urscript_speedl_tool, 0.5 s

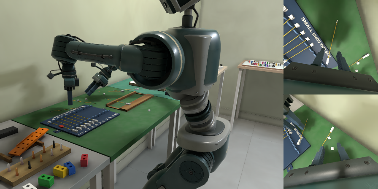R -285 401 1270, -64 69 -33, -45 1 90, 40. L -337 397 1100, 0 100 -1, -29 1 96, 40. Base. Camera 446, 1 30 95, 100 -4 0

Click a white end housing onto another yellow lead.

speedl(in_tool([-0.001, 0.003, -0.002, -0.01, 0.01, 0.01]), a=5) # right
rq_move(162) # right
speedl(in_tool([0.000, 0.004, 0.001, 0.00, 0.00, 0.00]), a=5) # left
rq_move(163) # left
set_base([0.000, 0.000, 0.000])
